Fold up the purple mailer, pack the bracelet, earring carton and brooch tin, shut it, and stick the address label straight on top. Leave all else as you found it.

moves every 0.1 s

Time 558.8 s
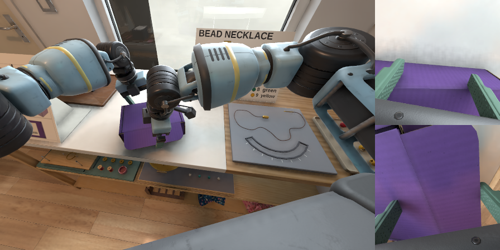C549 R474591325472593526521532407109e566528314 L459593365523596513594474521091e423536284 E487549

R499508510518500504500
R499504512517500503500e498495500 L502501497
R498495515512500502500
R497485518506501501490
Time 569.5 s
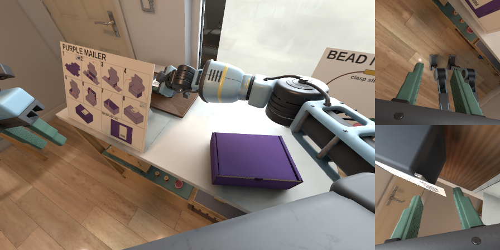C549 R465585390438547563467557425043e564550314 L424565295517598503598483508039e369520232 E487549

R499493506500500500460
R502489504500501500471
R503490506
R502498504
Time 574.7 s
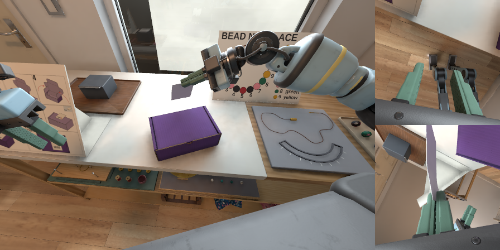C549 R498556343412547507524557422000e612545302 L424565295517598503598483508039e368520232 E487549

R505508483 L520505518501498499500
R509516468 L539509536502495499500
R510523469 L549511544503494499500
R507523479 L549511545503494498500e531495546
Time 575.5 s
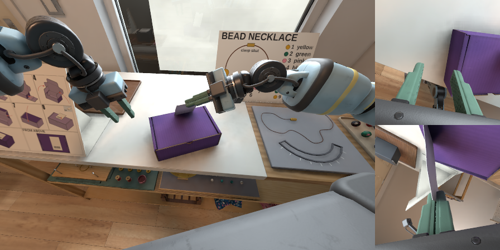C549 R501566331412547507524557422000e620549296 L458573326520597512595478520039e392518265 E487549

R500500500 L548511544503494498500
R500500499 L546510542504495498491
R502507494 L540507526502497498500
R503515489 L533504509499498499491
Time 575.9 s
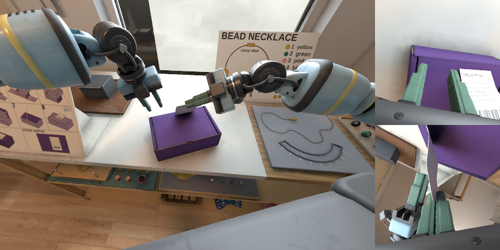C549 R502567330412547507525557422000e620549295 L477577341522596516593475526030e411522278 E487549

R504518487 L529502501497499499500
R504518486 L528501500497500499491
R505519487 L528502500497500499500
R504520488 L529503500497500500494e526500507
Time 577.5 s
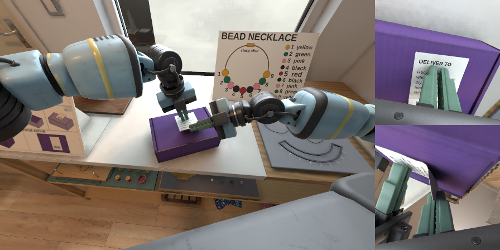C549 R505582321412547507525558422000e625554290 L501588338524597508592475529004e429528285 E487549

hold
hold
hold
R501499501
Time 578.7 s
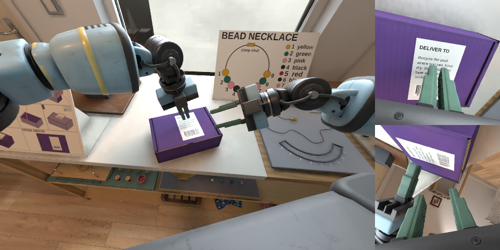C549 R522569319412547507524557422034e638546276 L502583333523597507593475529005e427523284 E487549

R527472497 L509507473
R525474497 L506517480e497499499
R516484498 L503519489
R506494499 L501513495
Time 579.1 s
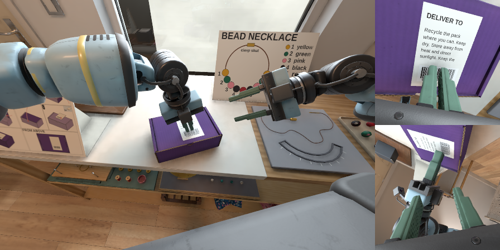C549 R532559317412547507524557422044e642543268 L505588324523597507592475529005e426523283 E487549

L500507499
L500504500
hold
hold
L500490500
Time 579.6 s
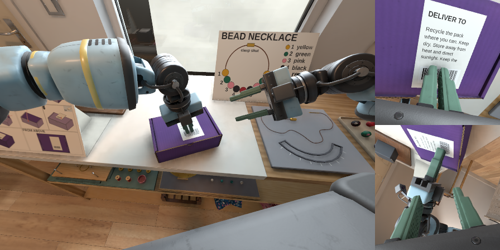C549 R533559317412547507525557422044e642542268 L505589324523597507592476529004e425523283 E487549

L497476499500500501508
L487468493502502501500
L476470485503503502511
L467473481504504503500
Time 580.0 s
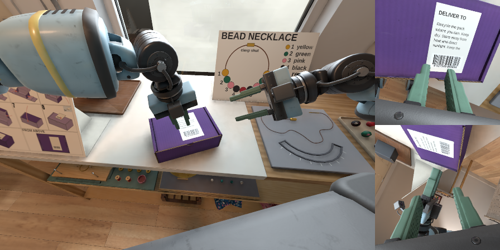C549 R532559317412547507525557422044e642542268 L500578320522597509594476526022e420516280 E487549

L463477478505505503511
L461479477505505503500
L461480477505505503510
L462480477505505504500e467485472
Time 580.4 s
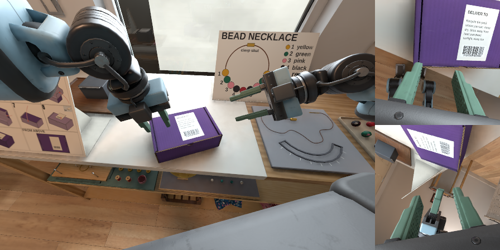C549 R533559317412547507525557422044e642542268 L481567309518597517596479517044e404510270 E487549

L464481478504504504500
L477488486502502502500
hold
hold
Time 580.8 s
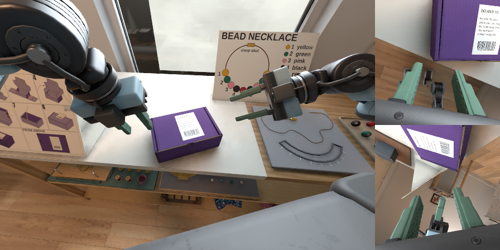C549 R533559317412547507525557422044e643543268 L474563304516597520597481513044e395506262 E487549

hold
L500500500
hold
hold
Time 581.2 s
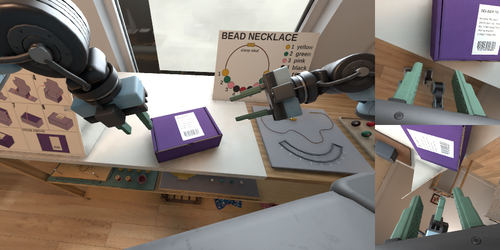C549 R533559317412547507525557422044e643542268 L474563304516597519597481513044e395506262 E487549

hold
hold
hold
hold
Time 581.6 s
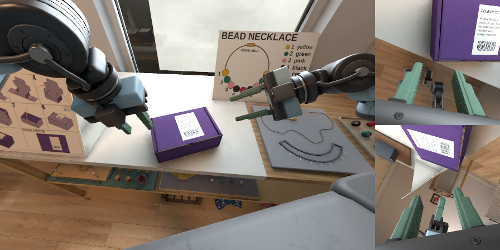C549 R533559317412547507525557422044e642542268 L474563304516597519597481513044e395506262 E487549

hold
hold
hold
hold
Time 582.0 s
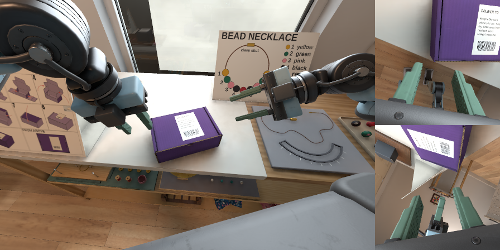C549 R533559317412547507525557422044e642542268 L474563304516597519597481513044e395506262 E487549

done
